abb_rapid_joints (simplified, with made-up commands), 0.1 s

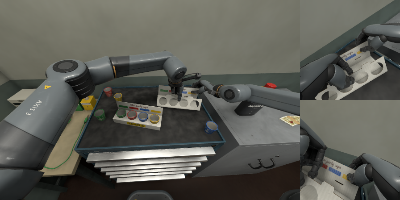R joints 64 96 -80 103 -76 7 -160, 616 -266 73, 33 41 -85, 94 -3 35, 0, tips 18 50 121, 25 66 124, 6 59 124, -13 57 120. L joints 97 25 -81 70 -95 64 -116, 559 -167 74, -24 -19 -95, -97 15 21, 0, tips 17 -39 123, 24 -52 125, 6 -44 65, -13 -41 57. Torso joints 663. Camera 132 1 463, 73 0 -69, 0 -100 0
T_ROB_R: MoveAbsJ [63.5,96.4,-80.4,103.3,-75.7,6.7,-159.9], v10, fine, tool0;
T_ROB_R: g_MoveTo 0.0;
T_ROB_R: Set_thumb [17.9,49.8,120.5];
T_ROB_R: Set_index [25.3,66.0,123.9];
T_ROB_R: Set_middle [5.6,58.9,124.1];
T_ROB_R: Set_ring [-13.5,57.2,120.3];
T_ROB_L: MoveAbsJ [96.8,25.5,-80.8,69.8,-94.8,63.7,-116.2], v10, fine, tool0;
T_ROB_L: g_MoveTo 0.0;
T_ROB_L: Set_thumb [16.7,-38.9,122.8];
T_ROB_L: Set_index [23.9,-52.2,124.6];
T_ROB_L: Set_middle [5.6,-43.8,65.2];
T_ROB_L: Set_ring [-13.4,-41.5,57.3];
Set_torso [662.8];

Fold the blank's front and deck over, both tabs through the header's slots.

T_ROB_R: MoveAbsJ [63.0,96.1,-80.3,103.1,-75.1,6.6,-160.6], v40, fine, tool0;
T_ROB_R: Set_thumb [17.0,55.8,118.1];
T_ROB_R: Set_index [24.3,57.8,122.1];
T_ROB_R: Set_middle [5.6,52.9,122.0];
T_ROB_R: Set_ring [-13.4,57.3,120.3];
T_ROB_L: MoveAbsJ [96.5,24.8,-80.9,68.5,-94.7,63.4,-117.0], v60, fine, tool0;
T_ROB_L: Set_thumb [17.6,-49.0,119.2];
T_ROB_L: Set_index [22.9,-42.0,120.9];
T_ROB_L: Set_middle [5.6,-44.3,64.2];
T_ROB_L: Set_ring [-13.3,-42.0,56.7];
